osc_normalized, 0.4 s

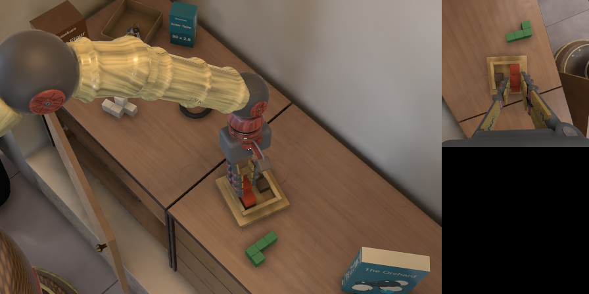R 674 2 85, 0 -13 -99, -100 -7 0, 23. Base. Camera 355 -519 1305, 22 44 -87, 93 -38 4

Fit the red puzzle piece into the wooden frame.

[0.004, -0.009, -0.004, 0.000, 0.000, 0.000, 0.73, 0.000, 0.000, 0.000]
